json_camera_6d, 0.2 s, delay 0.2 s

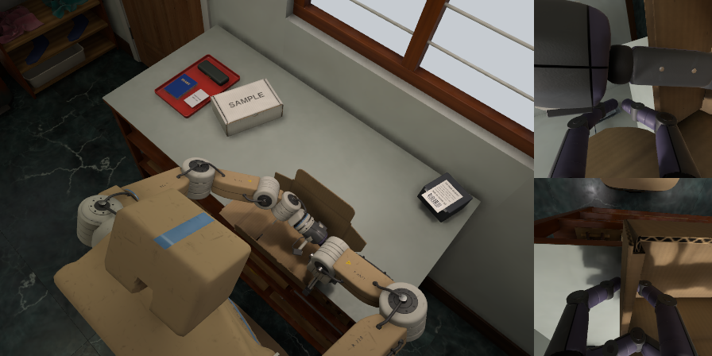R 171 286 1235, 12 27 96, -75 -61 27, 2, tips 0 -8 143, 0 11 144. L 225 243 1175, 73 68 4, -19 14 97, 5, tips 0 6 143, 0 -15 147. Base. Camera 1227, 2 -52 -85
{"right": {"position": [0.171, 0.286, 1.235], "rotation": [-0.652, 0.747, -0.128, -0.749, -0.608, 0.266], "gripper": 0.002, "thumb": [0.000, -0.008, 0.143], "index": [0.000, 0.011, 0.144]}, "left": {"position": [0.225, 0.243, 1.175], "rotation": [-0.660, 0.716, -0.229, -0.189, 0.137, 0.972], "gripper": 0.005, "thumb": [0.000, 0.006, 0.143], "index": [0.000, -0.015, 0.147]}, "base": [0.000, 0.000, 0.000]}

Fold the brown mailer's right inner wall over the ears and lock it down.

{"right": {"position": [0.169, 0.288, 1.240], "rotation": [-0.652, 0.746, -0.133, -0.749, -0.608, 0.264], "gripper": 0.001, "thumb": [0.000, 0.018, 0.127], "index": [0.000, -0.028, 0.116]}, "left": {"position": [0.224, 0.250, 1.185], "rotation": [-0.661, 0.711, -0.240, -0.183, 0.157, 0.971], "gripper": 0.029, "thumb": [0.000, 0.031, 0.148], "index": [0.000, -0.015, 0.146]}, "base": [0.000, 0.000, 0.000]}
